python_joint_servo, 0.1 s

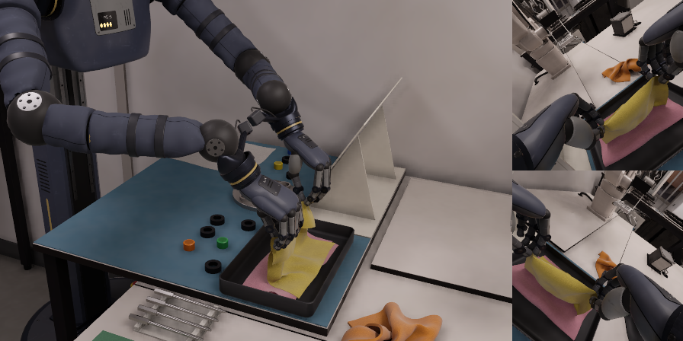R joints 53 29 -60 69 55 -50 17, 669 -146 121, -5 13 -99, 95 32 0, 1, tips 17 40 123, 21 65 125, 4 47 126, -12 51 122, -28 53 109. L joints 47 13 -59 77 18 -68 59, 633 15 120, 1 -14 -99, -100 -5 0, 0, tips 16 -41 122, 20 -56 124, 4 -55 124, -13 -53 122, -28 -54 109. Torso joints 770. Base. Camera 1140 -940 670, -50 76 -41, 83 56 2
right.servo_j([0.930, 0.508, -1.049, 1.205, 0.958, -0.867, 0.301])
right.gripper.move(0.001)
right.move_thumb(0.017, 0.040, 0.123)
right.move_index(0.021, 0.065, 0.125)
right.move_middle(0.004, 0.047, 0.126)
right.move_ring(-0.012, 0.051, 0.122)
right.move_little(-0.028, 0.053, 0.109)
left.servo_j([0.825, 0.219, -1.026, 1.343, 0.322, -1.191, 1.038])
left.gripper.move(0.000)
left.move_thumb(0.016, -0.041, 0.122)
left.move_index(0.020, -0.056, 0.124)
left.move_middle(0.004, -0.055, 0.124)
left.move_ring(-0.013, -0.053, 0.122)
left.move_little(-0.028, -0.054, 0.109)
torso.move(0.770)
base.move(0.000, 0.000, 0.000)

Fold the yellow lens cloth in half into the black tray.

right.servo_j([0.953, 0.462, -1.046, 1.115, 0.980, -0.851, 0.251])
right.gripper.move(0.000)
right.move_thumb(0.016, 0.045, 0.121)
right.move_index(0.021, 0.066, 0.124)
right.move_middle(0.004, 0.043, 0.124)
right.move_little(-0.027, 0.053, 0.109)
left.servo_j([0.842, 0.202, -1.019, 1.275, 0.335, -1.152, 1.011])
left.move_thumb(0.016, -0.044, 0.121)
left.move_index(0.020, -0.053, 0.123)
